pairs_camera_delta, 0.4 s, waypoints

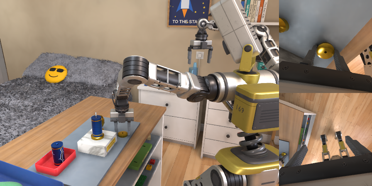R 345 -182 1233, 0 94 34, 98 -7 20, 110. L -84 197 1062, 0 94 34, 100 -2 4, 49. Base. Camera 568, 0 -94 -34

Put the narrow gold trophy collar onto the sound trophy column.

L: position x=-4 y=-16 z=-11 grip=-10 | base forward=+0 left=+0 turn_left=+0.0
